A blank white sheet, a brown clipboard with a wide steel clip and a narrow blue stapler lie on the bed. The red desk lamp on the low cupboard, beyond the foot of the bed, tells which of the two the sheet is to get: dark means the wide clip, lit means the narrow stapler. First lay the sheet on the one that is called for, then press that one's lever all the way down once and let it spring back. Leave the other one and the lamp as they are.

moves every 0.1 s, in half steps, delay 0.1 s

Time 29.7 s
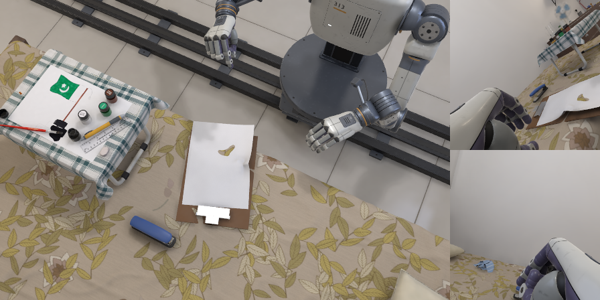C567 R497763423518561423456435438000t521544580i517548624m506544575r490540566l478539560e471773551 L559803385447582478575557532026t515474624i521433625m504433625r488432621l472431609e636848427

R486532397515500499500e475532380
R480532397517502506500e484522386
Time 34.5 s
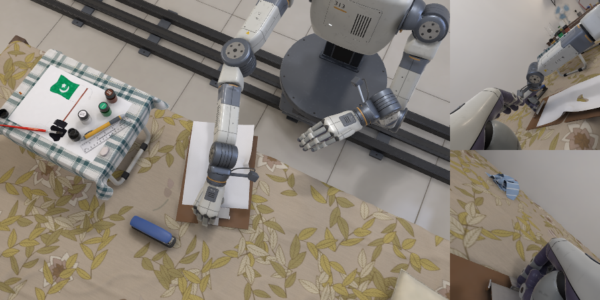C567 R481835333491596474466472410000t521544580i517551625m506544575r490540566l478539560e503789449 L559803386447582478576558531096t515512623i521394624m504393626r487393621l473399604e636848427

Ri501493497
Ri501492497
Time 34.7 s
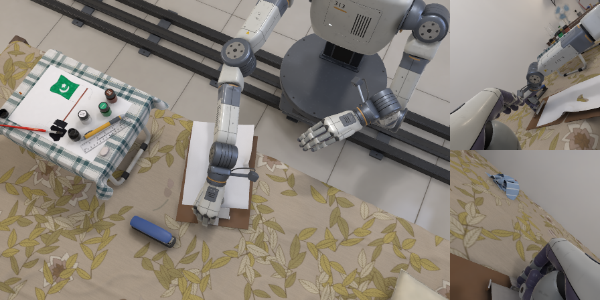C567 R481835333491596474466472410000t521544580i517550625m506544575r490540566l478539560e503789449 L559803386447582478576558531096t515512623i521394624m504393626r487393621l473399604e636848427

hold
Ri502488496 L495504495
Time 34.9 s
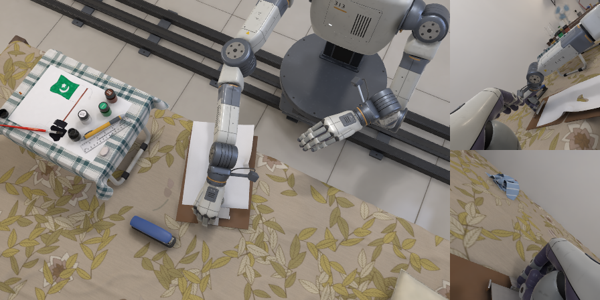C567 R481835333491596474466472410000t521544580i517551625m506544575r490540566l478539560e504789449 L559803386447582478576558531096t515512623i521394624m504393626r487393621l473399604e636848427

Ri502489496 L495504493
Ri502491496 L495504495
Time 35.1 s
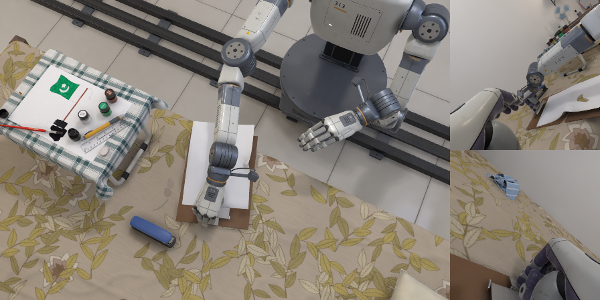C567 R481835333491596474466472410000t521544580i517550625m506544575r490540566l478539560e504789449 L559803386447582478576558531096t515512623i521394624m504393626r487393621l473399604e636848427

Ri502490496
hold
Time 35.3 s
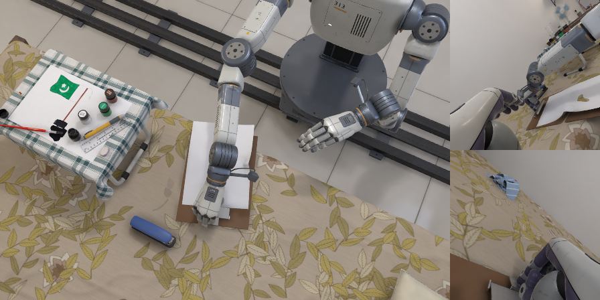C567 R481835333491596474466472410000t521544580i517550625m506544575r490540566l478539560e504789449 L559803385447582478576558531096t515512623i521394624m504393626r487393621l473399604e636848427

hold
R499532506i502488495
R499524506
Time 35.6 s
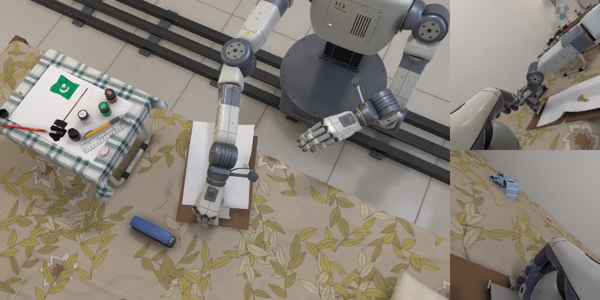C567 R481835333491596474466472410000t521544580i517550625m506544575r490540566l478539560e504789449 L559803385447582478576558531096t515512623i521394624m504393626r487393621l473399604e636848427

R499516506i502487495
R501506506i501485494
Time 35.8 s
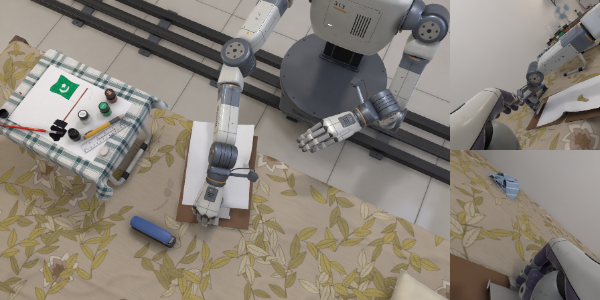C567 R481834333491596474466473410000t521544580i518550625m506544575r490540566l478539560e503789449 L559803385447582478576557531096t515512623i521394624m504393626r487393621l473399604e636848427

R501500504i500486494
R503498503i499486493
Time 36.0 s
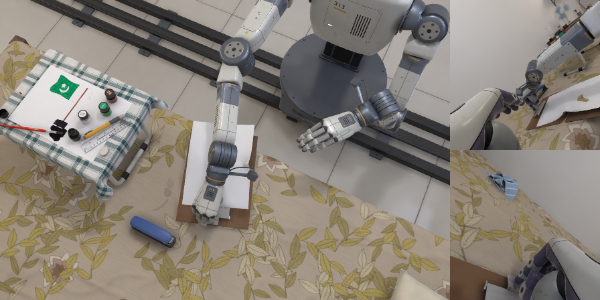C567 R481833333491596474466473410000t521544580i522547624m506544575r490540566l478539560e503788449 L559803385447582478576557531096t515512623i521394624m504393626r487393621l473399604e636848427

R502492502i498490494
R500480502t500501500i499491495
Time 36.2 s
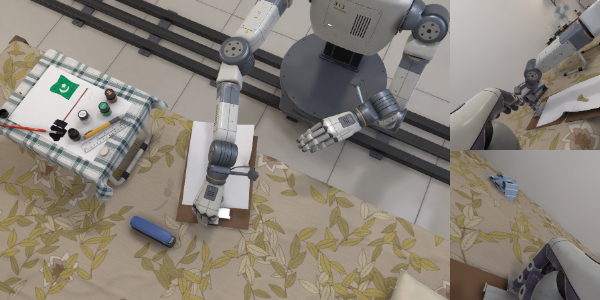C567 R482832333492597475466474410000t521543581i520541622m506544575r490540566l478539560e502787449 L559803385447582478576557531096t515512623i521394624m504393626r487393621l473399604e636848427

R500462508i501495497
R505448515i498507504
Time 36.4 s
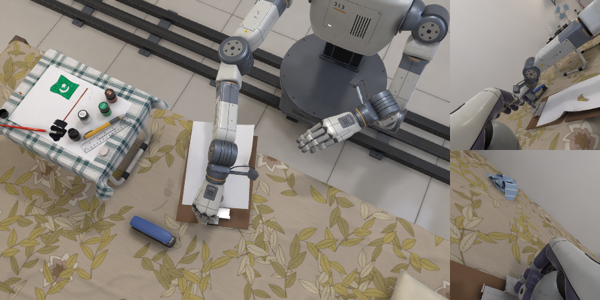C567 R481829333492597476466474410000t521543581i520535619m506544575r490540566l478539560e502786449 L559803385447582478576557531096t515512623i521394624m504393626r487393621l473399604e636848427

R508436526i498509505
R515428536i499507503
